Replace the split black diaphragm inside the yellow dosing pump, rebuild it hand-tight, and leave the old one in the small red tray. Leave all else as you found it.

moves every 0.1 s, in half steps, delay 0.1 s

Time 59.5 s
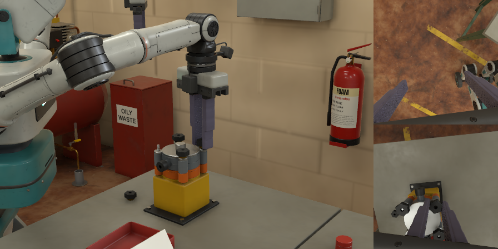C518 R508608544500600500568500426026e454549492 L463576687500600500500500400128e390527689

R501498502500386500500
R501498502500386500500
R501498502500384500500
R501498502500384500500e504508500
R501498502500386500500
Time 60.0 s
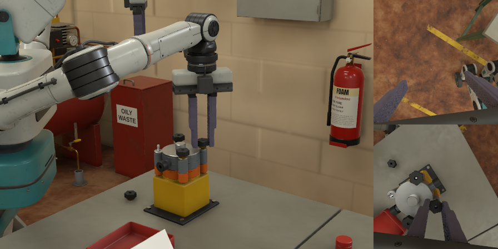C518 R508608544500600500596500526026e456553491 L463576687500600500500500400128e390527689

R498498501500386500500
R498498501500386500500
R498498501498386501500
R498498501498384501500
R498498501500392500510e503504501
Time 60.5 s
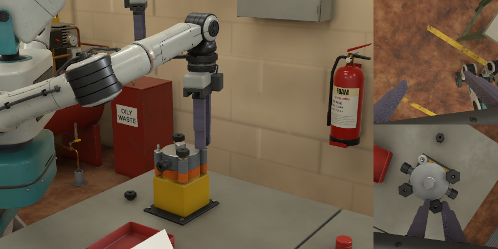C518 R508608544500600500522500598026e457557490 L463576687500600500500500400128e390527689

R500498500500434500500
hold
hold
R500500500500500500500
hold
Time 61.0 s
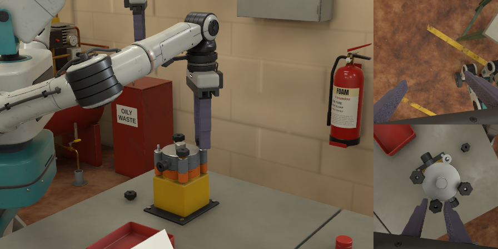C518 R508608544501600500481500598036e458557491 L463576687500600500500500400128e390527689

hold
hold
R500500500500548500500
R500500500500596500500
R500500500500614500500
R500500500500614500500
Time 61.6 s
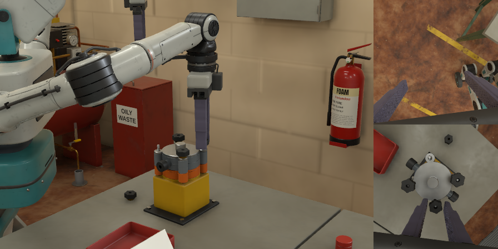C518 R508608544500600500527500596036e457557491 L463576687500600500500500400128e390527689

R500500500500614500500e492482501
R498500501500614500500
R500498500502614499500
R500500500502614499500
R500500500500616500500
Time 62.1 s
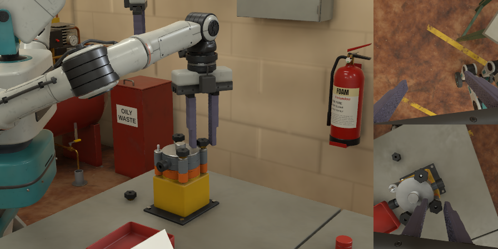C518 R508608544500600500598500520036e456553491 L463576687500600500500500400128e390527689

R500500500500616500500
R500500500500614500500e493482503
R500500500500614500500
R500500500500614500500
R500500500500614500500
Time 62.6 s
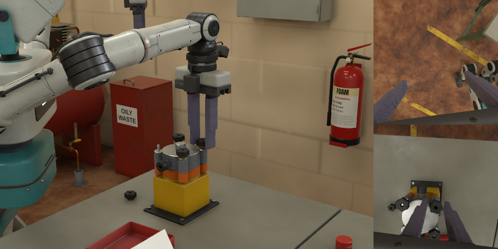C518 R508608544500600500563500422036e455549492 L463576687500600500500500400128e390527689

R500500500502614499500e491480504
R500498500499614498500
R500498500499614498500
R500500500500614500500
R500502500500614500500
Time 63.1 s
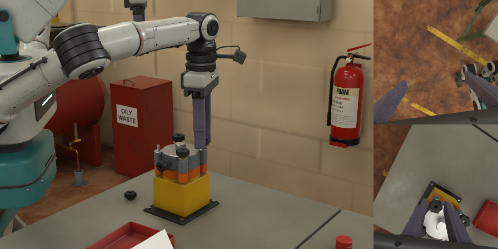C518 R508608544500600500460500408036e452544494 L463576687500600500500500400128e390527689

R500500500500614500500
R498500501500614500500e488476512
R500498500500614500500
R500498500500614500500
R500500500500606500464
